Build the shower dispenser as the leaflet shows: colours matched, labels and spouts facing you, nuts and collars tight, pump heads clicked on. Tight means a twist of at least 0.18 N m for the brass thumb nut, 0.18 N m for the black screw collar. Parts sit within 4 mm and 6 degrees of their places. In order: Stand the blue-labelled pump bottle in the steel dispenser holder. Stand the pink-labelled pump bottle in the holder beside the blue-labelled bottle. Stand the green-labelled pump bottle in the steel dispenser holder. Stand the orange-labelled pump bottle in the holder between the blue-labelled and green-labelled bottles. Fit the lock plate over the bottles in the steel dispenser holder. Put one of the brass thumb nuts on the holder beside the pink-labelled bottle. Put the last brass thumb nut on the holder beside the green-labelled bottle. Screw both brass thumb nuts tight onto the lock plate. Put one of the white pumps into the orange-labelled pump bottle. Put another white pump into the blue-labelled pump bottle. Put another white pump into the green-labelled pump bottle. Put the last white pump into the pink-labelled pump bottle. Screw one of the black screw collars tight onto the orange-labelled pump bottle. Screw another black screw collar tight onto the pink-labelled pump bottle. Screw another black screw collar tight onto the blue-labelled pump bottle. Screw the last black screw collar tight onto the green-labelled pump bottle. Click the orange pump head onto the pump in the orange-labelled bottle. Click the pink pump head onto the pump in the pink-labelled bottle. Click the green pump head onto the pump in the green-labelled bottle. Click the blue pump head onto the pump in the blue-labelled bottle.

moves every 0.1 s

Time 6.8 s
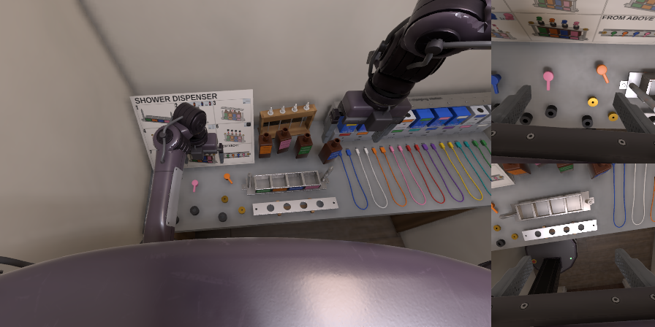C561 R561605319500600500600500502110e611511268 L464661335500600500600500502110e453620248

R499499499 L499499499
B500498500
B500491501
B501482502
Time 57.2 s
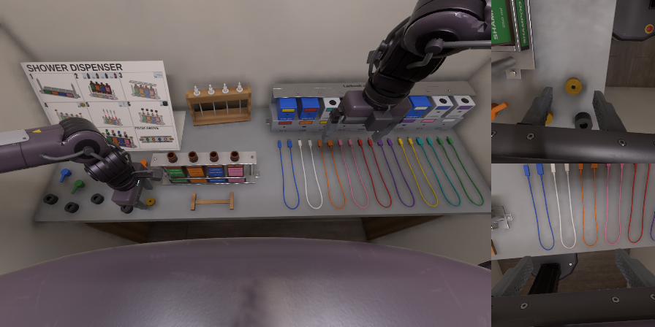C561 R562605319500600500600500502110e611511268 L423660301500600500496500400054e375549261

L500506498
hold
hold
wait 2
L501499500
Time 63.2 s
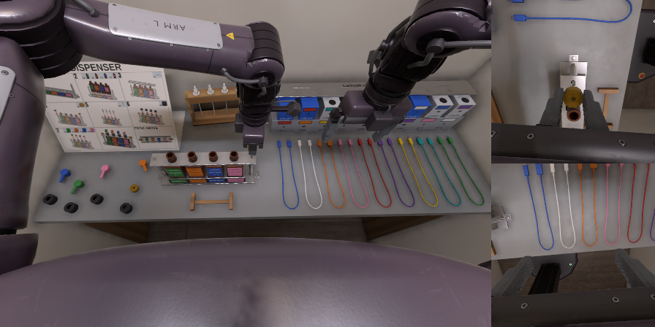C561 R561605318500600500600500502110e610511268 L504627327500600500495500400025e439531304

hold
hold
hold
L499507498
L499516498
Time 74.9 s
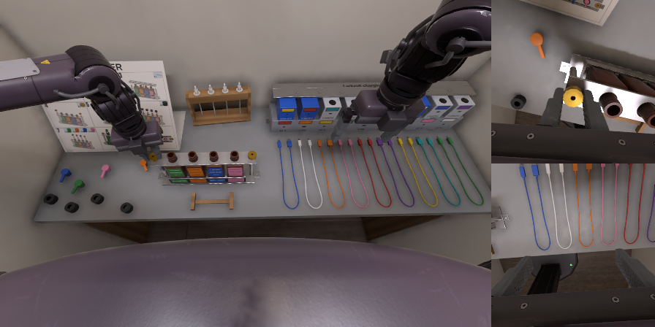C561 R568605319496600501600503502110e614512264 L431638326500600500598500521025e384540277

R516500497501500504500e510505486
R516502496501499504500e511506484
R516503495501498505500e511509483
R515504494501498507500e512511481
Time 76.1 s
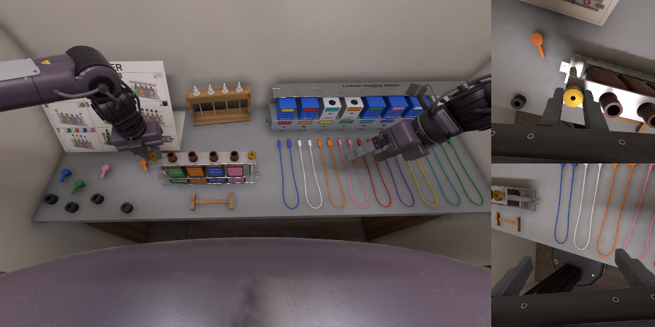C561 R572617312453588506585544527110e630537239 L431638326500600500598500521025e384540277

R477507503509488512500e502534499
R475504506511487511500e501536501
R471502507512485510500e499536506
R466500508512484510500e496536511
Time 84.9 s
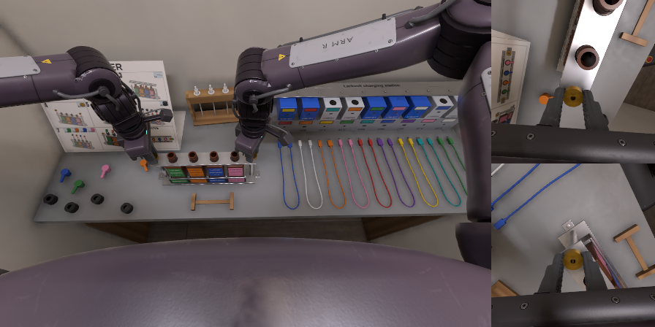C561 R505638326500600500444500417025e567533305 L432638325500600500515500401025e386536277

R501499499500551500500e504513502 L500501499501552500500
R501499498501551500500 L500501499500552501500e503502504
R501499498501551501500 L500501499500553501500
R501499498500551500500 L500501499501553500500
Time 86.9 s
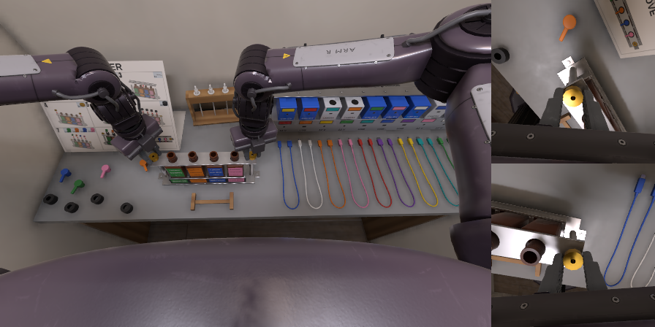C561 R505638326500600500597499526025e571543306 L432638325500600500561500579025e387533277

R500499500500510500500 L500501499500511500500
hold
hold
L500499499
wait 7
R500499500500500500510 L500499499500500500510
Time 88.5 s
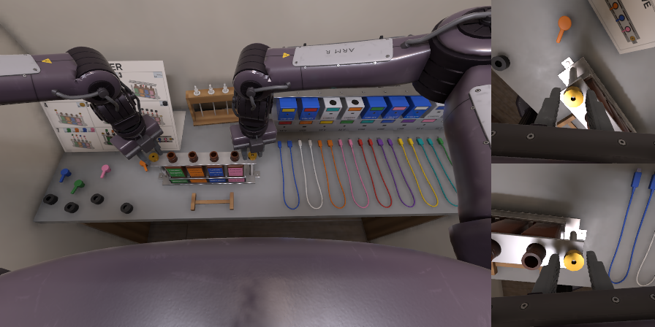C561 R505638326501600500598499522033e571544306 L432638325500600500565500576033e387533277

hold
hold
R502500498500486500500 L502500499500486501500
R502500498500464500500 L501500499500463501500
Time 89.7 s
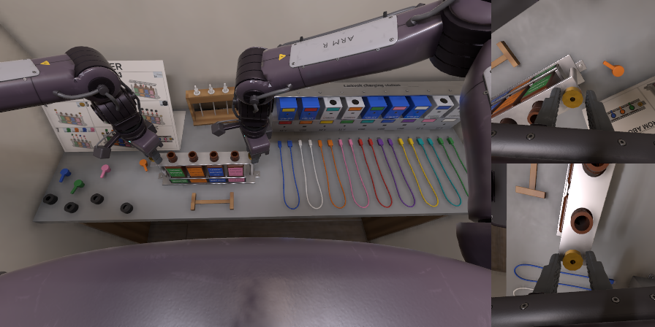C561 R505638326500600500459500591033e567532305 L432638325500600500411500545033e385540276

R501500499500448500500 L501499499500446500500
R501499499500448500500 L500499499500446500500e500504501
R501499498500448500500 L500499499500447500500
R501499499500448500500 L501499500500447500500
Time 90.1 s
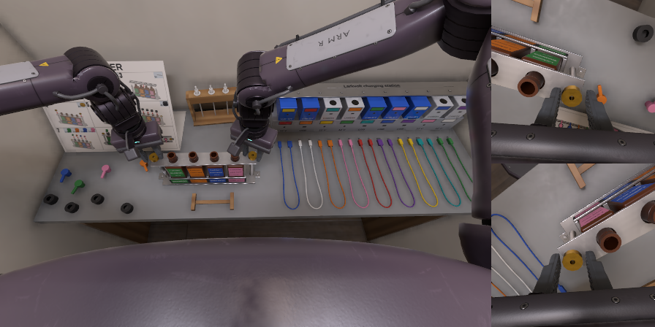C561 R505638326500600500406500534033e563525304 L431638325500600500406500465033e384542275

R501499499500448500500e494494498 L502500499500447500500
R501499499500448500500e498500500 L501499499500447501500e501503502
R501500498500448500500e498500500 L501499499500447501500
R501500499500448500500e499502501 L502499499500447500500
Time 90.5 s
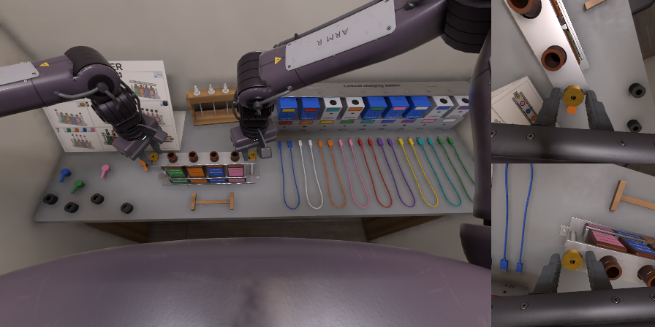C561 R505638326500600500410500455033e561523303 L432638325500600500462500408033e384544275

R501499499500448500500 L501499498500447500500
R501499499500448500500e498500500 L500499499500447500500
R501499499500448500500e500503501 L501499498500446500500e501503502
R501499499500448500500e499501500 L501499499500446500500e502496504
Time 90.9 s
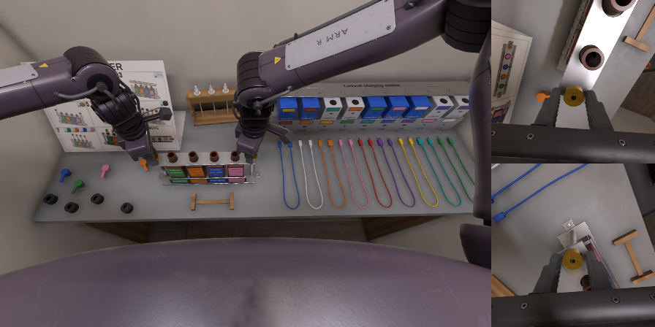C561 R505638326500600500470500405033e561523303 L432638325500600500542500409033e383546275

R501499499500448500500e499502501 L502499499500447500500
R501500499500448500500e500503501 L501499499500447500500
R501500499500448500500e498500500 L501499498500447500500
R501500498500448500500e499502501 L501499499500447500500e502497503
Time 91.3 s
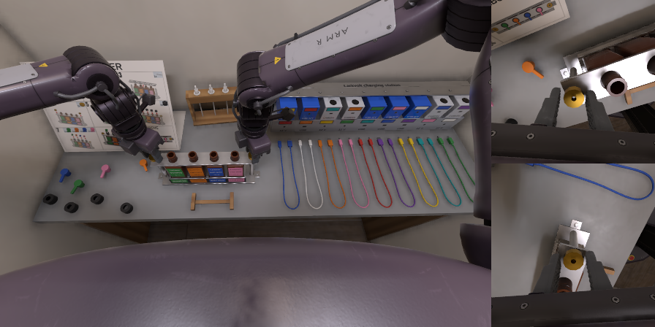C561 R505638326500600500548500412033e561522303 L432638325500600500595500469033e383546275

R501499499500462500500 L501499499500447500500
R502499499500483500500e499502501 L501499499500447500500e501501502
L501499499500461500500
L501499499500483500500
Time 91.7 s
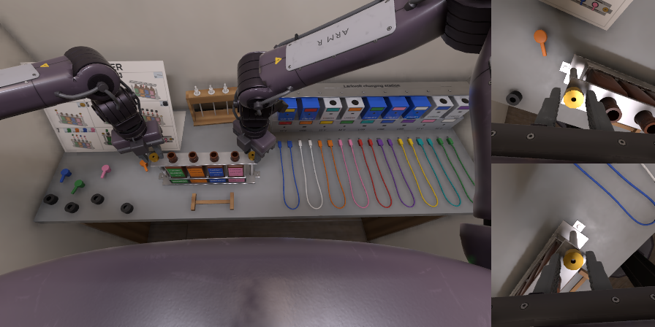C561 R505638326500600500568500427033e561523303 L432638325500600500594500533033e383546275

L501500498500496500500
hold
R501499499500500500467 L501499499500500500467
hold
R501500499
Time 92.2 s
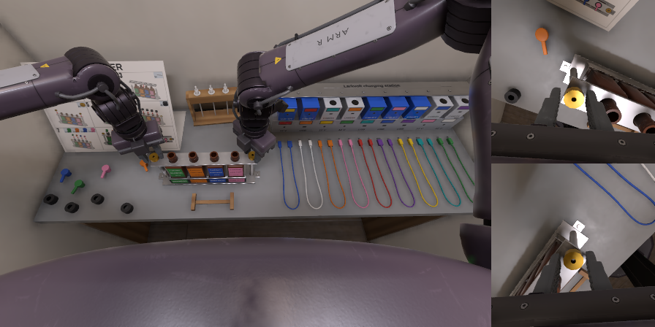C561 R505638326500600500568500427029e561523303 L432638325500600500594500535033e383546275

hold
hold
hold
L500499499
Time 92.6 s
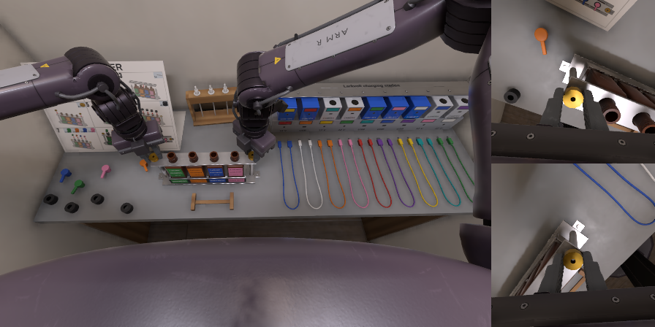C561 R505638326500600500568500427025e561523303 L432638325500600500594500534025e383546275

L500499499500514500500
L500499499500537500500
R501500499500514500500 L500499499500550500500
R501500499501536500500 L500499499501553500500e502493502
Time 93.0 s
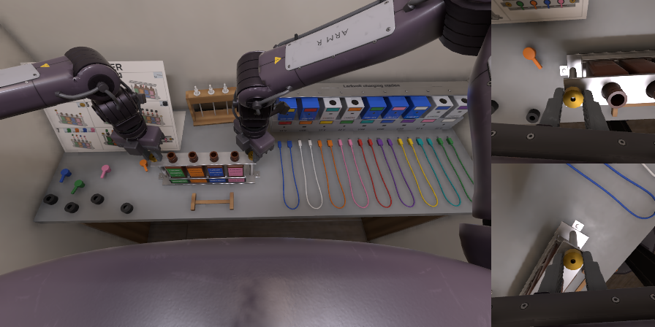C561 R505638326500600500555500417025e561524303 L432638325500600500598500479025e383546275

R501500499501549500500 L500499499501553500500
R501500499500553501500 L500499499500554501500
R501500499500553501500 L500499499500554501500
R501500499501553500500 L499499499501554500500e502493502
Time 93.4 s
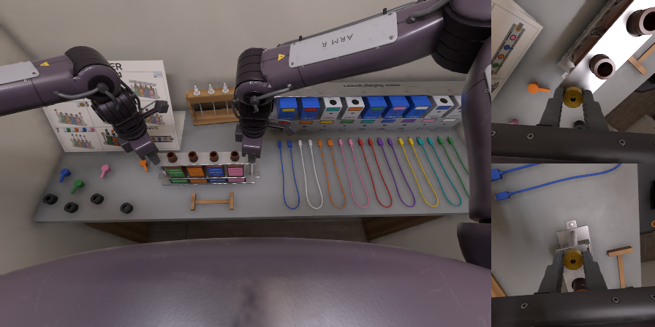C561 R505638326500600500478500402025e566530305 L432638325500600500551500414025e384543275

R501500499501553500500 L499499499501554500500
R501500499501552501500 L499499499500553501500
R501500499501552500500 L499499499500553501500e505493505
R501500499500553500500e504512501 L499499499501554501500
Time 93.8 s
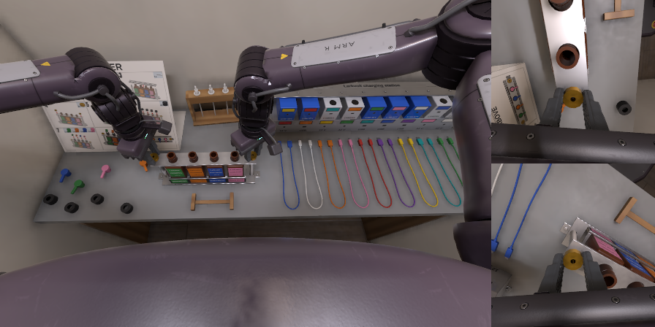C561 R505638326500600500414500449025e569537306 L432638325500600500472500404025e384540276

R501500499500553500500 L499499499501554501500
R500500499500552500500e501508501 L499499499501554500500
R500500499501553501500e501502500 L499499499501554500500
R500500499501553500500e500499500 L499499500501553501500
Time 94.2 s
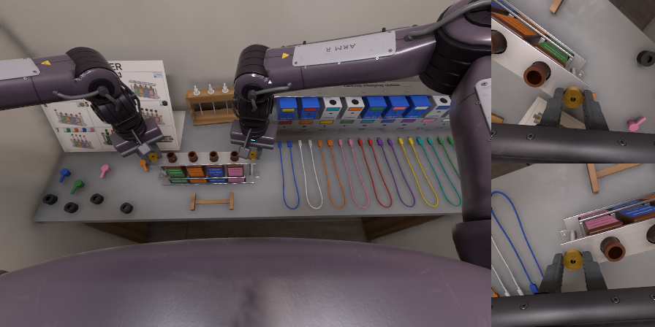C561 R505637326500600501404500527025e570539306 L432638325500600500411500455025e385537276

R500500499500552500500e499502501 L500499500501553500500
R500500499500552501500e500504501 L500499500501554500500e502496502
R500500499500553501500e499501500 L500499500501554500500
R500500499500553501500e499502500 L500499500501554500500
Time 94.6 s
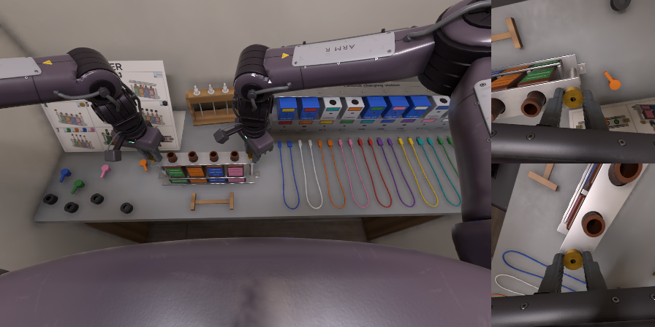C561 R505638327500600500454500589025e570540306 L432638325500600500406500534025e386536277

R500500499501552501500e499500500 L500499500501553500500e502499502
R500500499501553501500e499501500 L500499499500553500500e498505500
R500500499500553501500e500499500 L500499499500553500500
R500500499501552501500e500501500 L500499499501553500500
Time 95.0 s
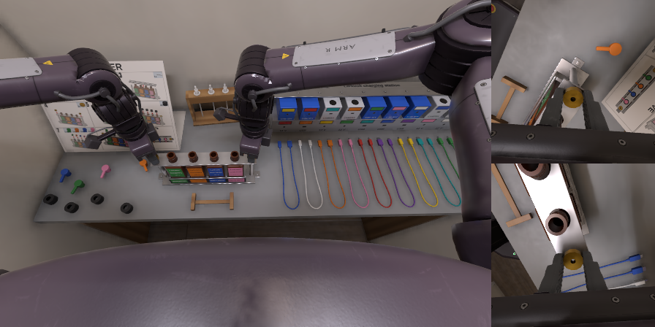C561 R505638326500600500532500595025e570540306 L432638325500600500461500592025e386536277

R500500499501552500500e498501500 L500499499500553500500e501501502
R500500499500553500500 L500499499500554500500
R500500499500553500500e502511501 L500499499500554500500
R500500499501552501500 L500499499500553500500
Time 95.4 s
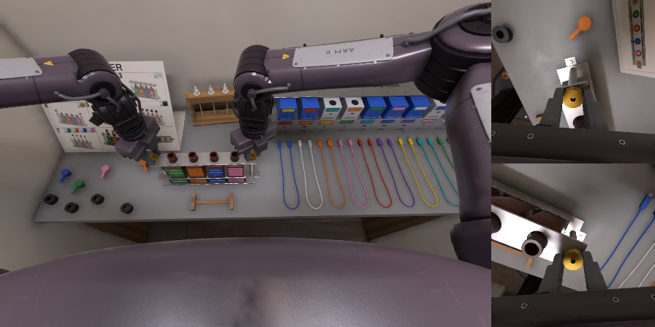C561 R505639326500600500591500542025e570543306 L432639325500600500541500591025e386535277

R500500499501538500500 L500499499500538500500
R500500499500517500500 L500499499500517501500
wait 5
L500498498
hold
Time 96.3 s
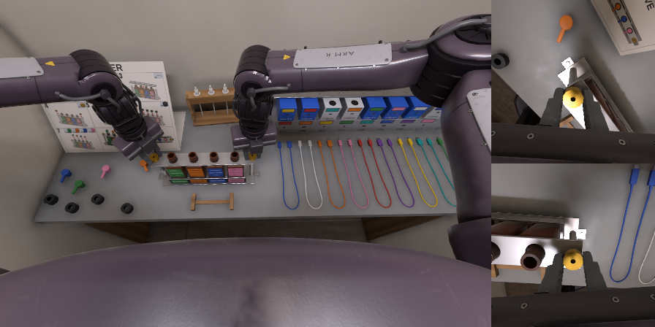C561 R505639326500600500598499518025e571546306 L432639325500600500562500578025e387534277

hold
R501499499500500500500
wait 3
R501499499500500500510 L500498498500500500510
R501499499500500500508 L500498498500500500508
hold
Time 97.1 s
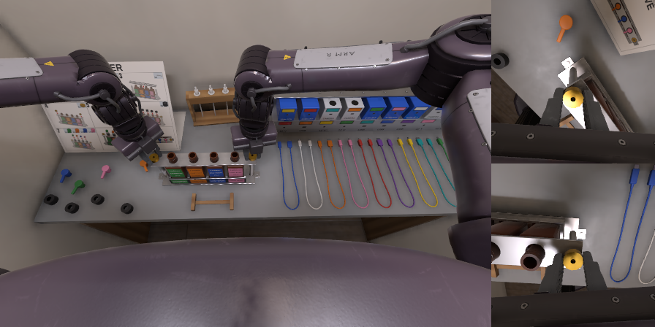C561 R505639326500600500598500518026e571546306 L432639325500600500562500578025e387534277

hold
R500500498500497500500 L501499499501498500500
R500500499500479500500e495485500 L501500499500480500500
R501500499500459500500 L501499499500458500500e501505502
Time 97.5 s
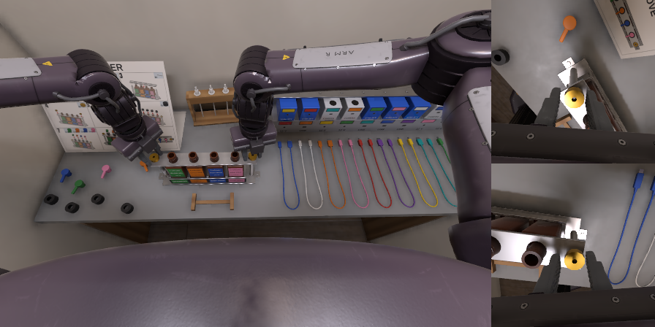C561 R505638326500600500595500532033e570542306 L431638325500600500551500586033e386534277

R502499499500449500500 L501499499500448500500
R501499499500447500500 L502499499500447500500
R501500499500447500500 L501499498500447500500
R501499499500447500500 L501499500500447500500
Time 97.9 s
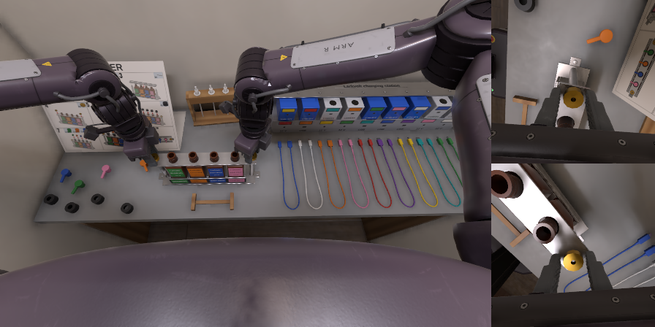C561 R505638326500600500543499590033e568537306 L432639325500600500473500596033e385538276

R501499499500447500500 L501499499500447500500
R501500499500447500500e491486499 L501499499500447500500e501505502
R501499498500447500500 L501499499500447500500
R501499499500447500500 L501499499500447500500
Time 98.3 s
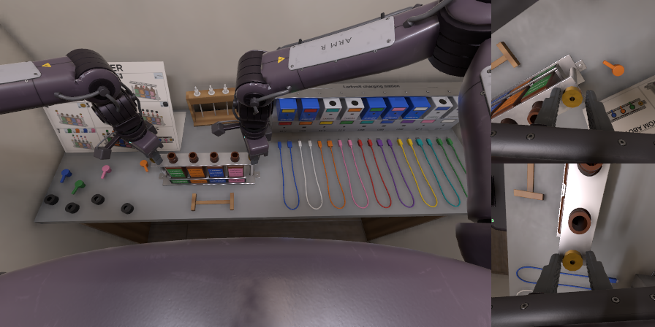C561 R505639326500600500463500593033e566531305 L432639325500600500411500546033e384541276

R502500499500447500500 L501499499500447500500
R501499499501446500500e488484496 L501499499500447501500e500504503
R501499498500447500500 L501499498500447501500
R501499499500447499500e491492498 L501499499500447500500
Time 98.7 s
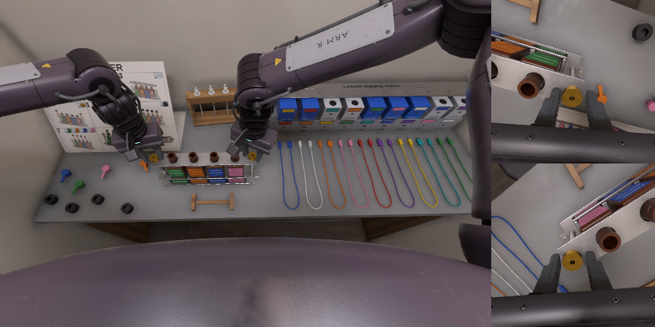C561 R505639326500600500407500536033e561524303 L432639325500600500406500467033e384543275

R501499499500447500500e497500500 L501499499500446500500
R501499499500447500500e502504501 L501499499500446500500
R502500499500447500500e500502501 L501499499500447500500
R501500499500447500500e498501501 L501499499500447500500
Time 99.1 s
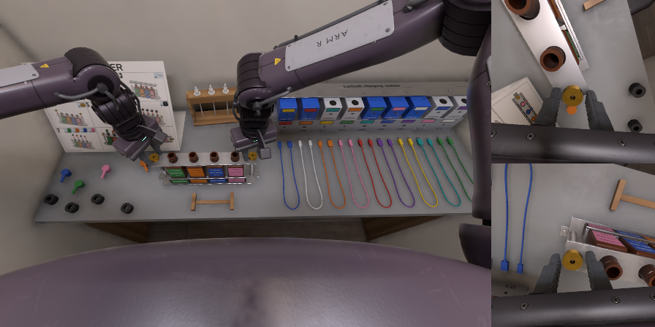C561 R505639326500600500410500457033e561524303 L432639325500600500461500408033e383546275

R500499499500446500500e498500500 L501499498500447500500
R501499499500446500500e497500500 L501500498500447500500
R501499499500447500500e499501500 L501499499500447500500e502497504
R501499499500447500500e500503501 L501499500500447500500
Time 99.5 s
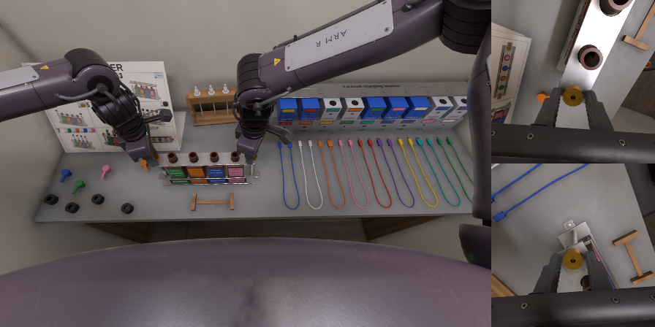C561 R505638326500600500471501404033e561523303 L432639325500600500541500409033e383546275

R502500499500447500500e499502501 L502499499500447500500
R501500499500447500500e499502501 L501499498500446500500
R501499498500447500500e497500500 L500499499500446500500e502500502
R501499498500447500500e497500500 L500499499500447500500e503496504
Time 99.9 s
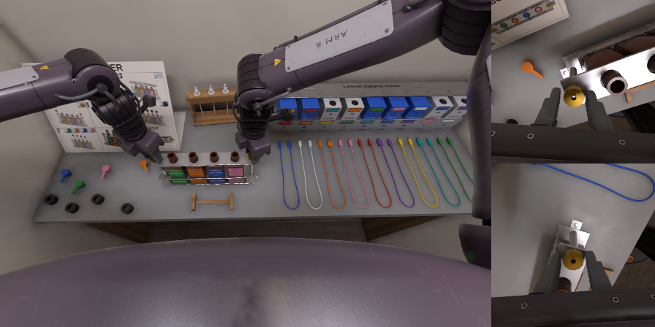C561 R505639326500600500550500413033e561523303 L431639325500600500595500468033e383547274

R501499499500447500500 L501499499500447500500
R501500499500449500500 L502499499500449500500
R501499499500467500500 L501499499500467500500
hold
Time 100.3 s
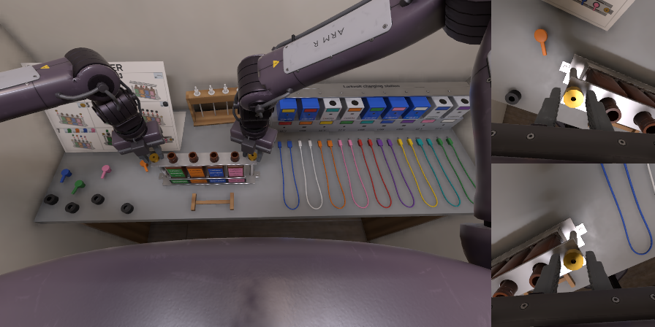C561 R505639326500600500594500465033e558520302 L432639325500600500594500535033e383548275

R501499499500498500500
L501499499500500500500
hold
R502499499500501500467 L501499499500500500467
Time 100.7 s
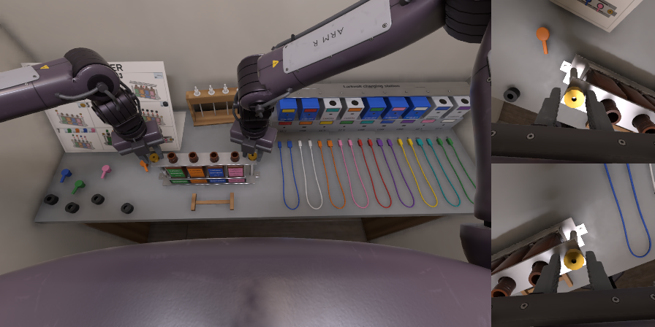C561 R505639326500600500594500467033e558520302 L432639325500600500593500537033e383548274

hold
R501500499
hold
hold
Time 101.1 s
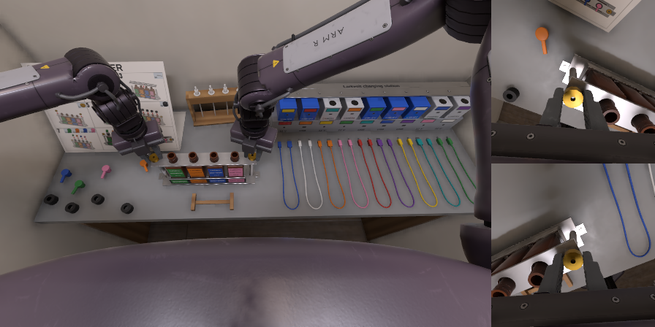C561 R505639326500600500594500467025e558520302 L432639325500600500593500537025e383548275

hold
R500500499501502500500 L500499498500503501500
R500500499501520500500 L500499498500521501500e501495503
R500500499500542500500 L500499498500541500500
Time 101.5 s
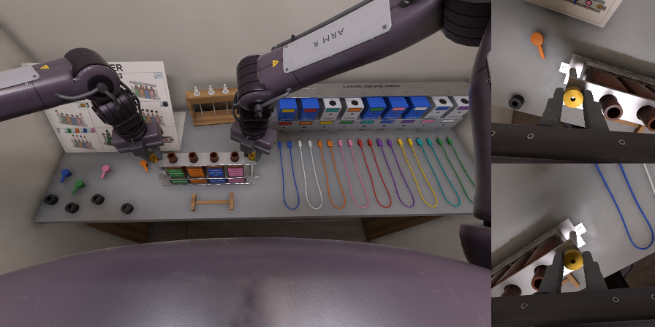C561 R505639326501600500585500447025e558521302 L432639325500600500599500515025e383547275

R501500499500552501500 L500499498500551501500
R501500499500553501500 L500499498500554501500e503494504
R501500499500553500500 L500499498500554501500
R501500499501553500500 L499499498500553501500
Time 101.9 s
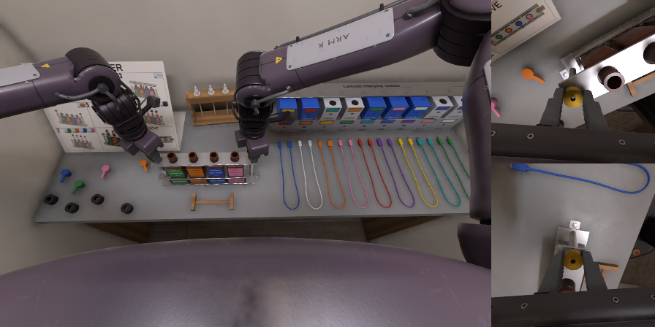C561 R505639326501600500519500402025e563527304 L432639325500600500579500438025e383545275

R501500499501553501500 L499499498500553500500e504494504
R501500499501553501500 L499500498501554500500
R501500499501553500500 L499500498501554501500
R501500499500553500500 L499499498500553501500e503493504
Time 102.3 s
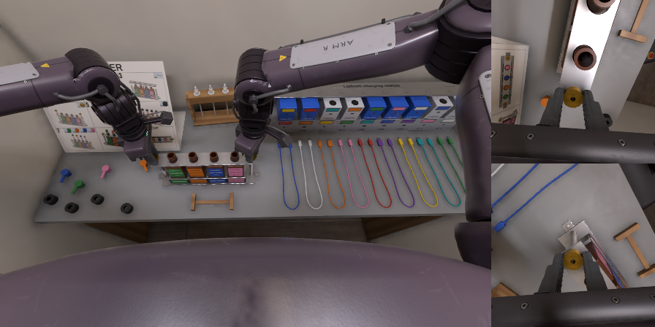C561 R505639326500600500441500419025e567535305 L432639325501600500508500400025e383543275

R501500499500552500500 L499499499500553501500
R501500499501552500500 L499500499501554501500
R500500499501553500500 L499500499501554501500e503494503
R500500499500553500500e501503500 L499500499501553501500
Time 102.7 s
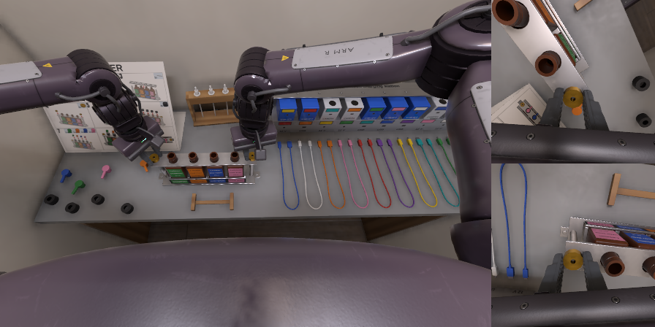C561 R505639326500600500401500487025e570541306 L432639325500600500433500426025e384540276

R500500499500553500500e499500500 L499500499501553501500e504493504
R500500499500553500500e500498500 L499499499501554500500
R500500499501553500500 L499500499500554500500e503492503
R500500499501553500500e500504501 L499500499500553500500
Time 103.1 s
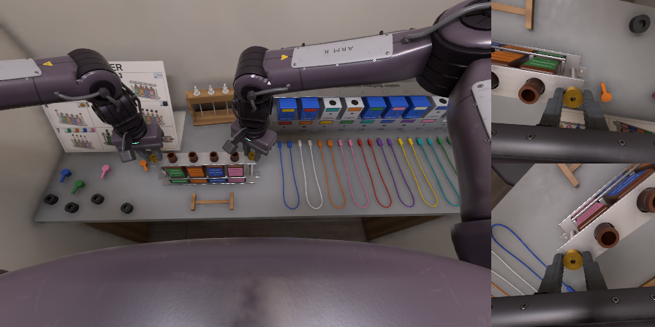C561 R505639326501600501423500563025e570541306 L432639325500600500400500499025e385537277

R500500499500553501500e500501500 L500500499500553500500e501499502
R500500499500553501500e499500500 L500500499501554500500
R500500499501553501500e499502500 L500500499501554500500
R500500499501553501500e499500500 L500499499500553500500e500503501
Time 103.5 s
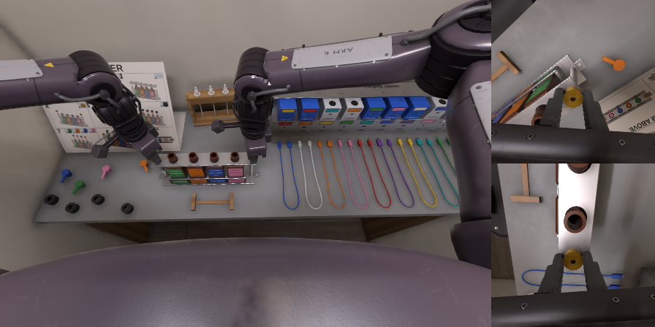C561 R505639326500600500493500600025e570541306 L432639325500600500431500572025e386535277

R500500499501552501500e499500500 L500499499500553501500
R500500499501553500500e500499500 L500500499500553501500
R500500499501553500500e499501500 L500499499500553500500e501502502
R500500499501553500500e500505501 L500499499500554500500
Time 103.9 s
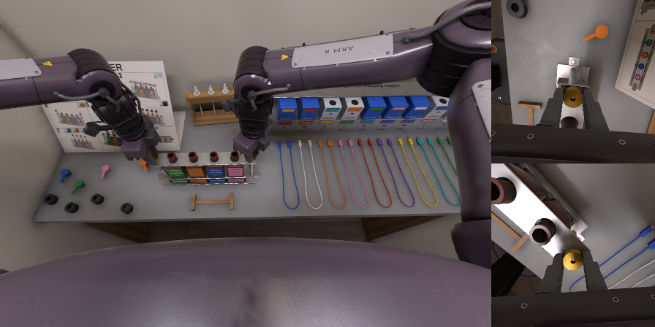C561 R505639326500600500568500573025e570541306 L431639325500600500506500600025e386536277

R500500499501553500500e500501500 L500499499500554500500e502498503
R500500499501550500500 L500499499501551500500
R500500499501532500500e502503500 L500499498501532500500
R500499499501512500500 L500499498500511500500
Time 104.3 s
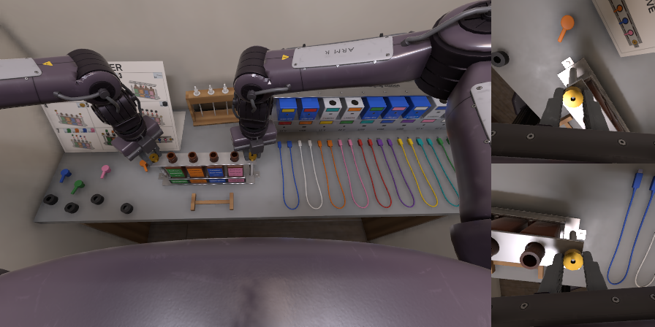C561 R505638326500600500597499523025e570542306 L431639325500600500561500579025e386535277

L500499498500502500500
hold
R501499499500499500510 L500499498500500500510
R500499499500499500508 L500499498500500500508
hold
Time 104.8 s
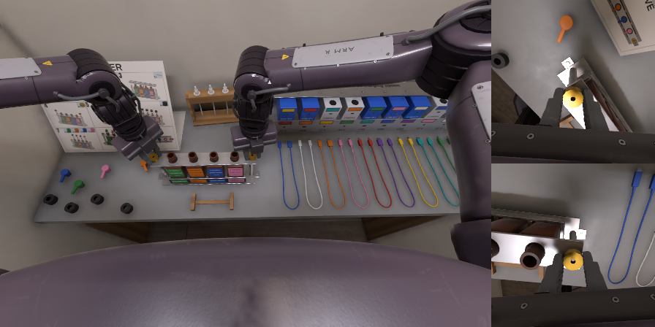C561 R505638326501600500597499523025e570542306 L431639325500600500562500579029e386535277

hold
hold
hold
R502500499500498500500 L502499499500497500500
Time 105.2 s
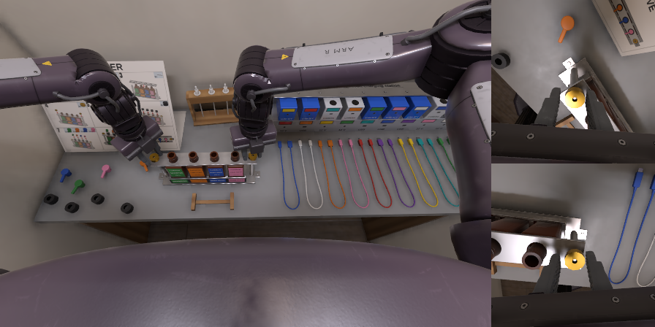C561 R505638326501600500597499523033e570542306 L431639325500600500562500579033e386535277

R502500499500480500500 L502499499500479500500e502500503
R502499499500459500500 L501499499500458501500
R501499499500450500500 L501500499500449501500
R501500498500448500500 L500500499500447500500
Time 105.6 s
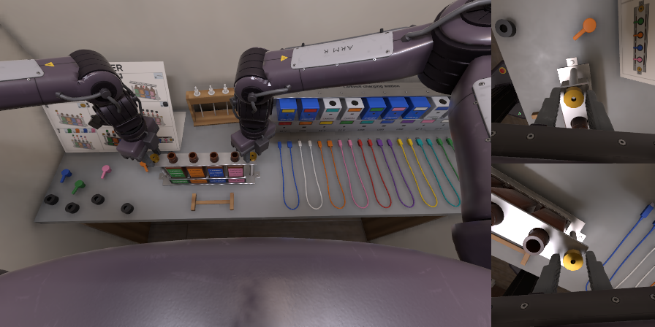C561 R505639326501600500574499568033e569539306 L432639325500600500513500599033e386537277

R500499499500448500500e493486499 L500499499501447500500
R501499499500448500500 L501499499501447500500
R501499499500448500500e492486498 L502499499500447500500e501504503
R501500499500448500500 L501499499500446500500
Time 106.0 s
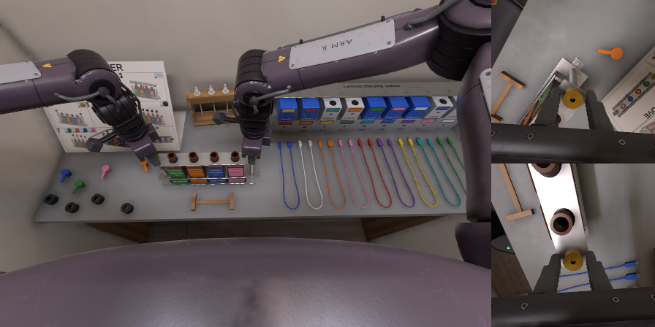C561 R505639326500600500502500600033e566532305 L432639325500600500436500577033e385540276

R502499499500448500500e490486498 L501498499500446500500
R501499498500448500500 L501499499500447500500
R501499499500448500500 L501499499500447500500
R501500499500448500500 L501499499500447500500
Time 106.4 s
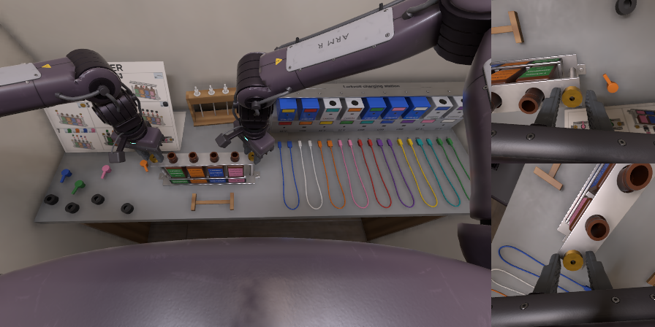C561 R505639326500600500429500571033e563526304 L432639325500600500400500506033e384543275

R501499499500448500500e493493498 L501499499500447500500e501504502
R501499499500448500500e496497499 L501500498500447500500
R501499499500448500500e497499500 L501499499500447500500
R501499499500448500500e499502501 L501499499500446501500
